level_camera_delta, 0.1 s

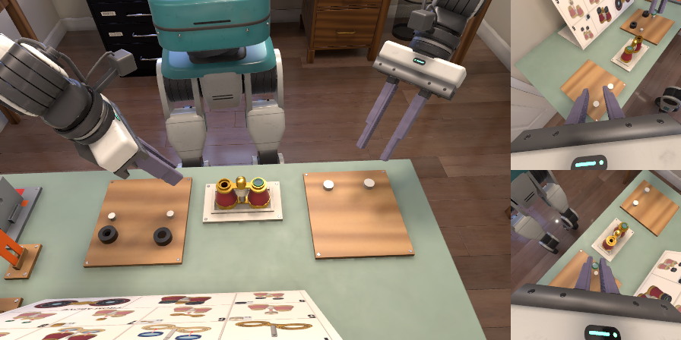R -159 449 378, 36 90 24, 56 0 -83, 17. L 196 441 419, -41 79 -46, -75 0 66, 34. Base. Camera 559, -2 76 65, 100 3 0

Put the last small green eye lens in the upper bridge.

R528500503507526484498 L500500500
